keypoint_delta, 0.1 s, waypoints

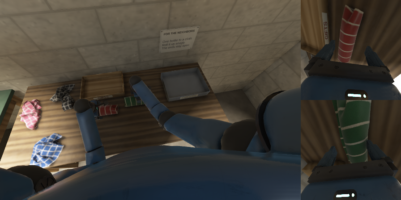R -98 802 475, -2 99 12, 19 12 -97, 93. L -348 740 322, -6 95 30, 18 31 -93, 93. Base. Camera 865, 0 88 48, 100 0 0

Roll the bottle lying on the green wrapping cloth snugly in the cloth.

R498483511495479526493508540 L500500501499500498500501499 B500500500
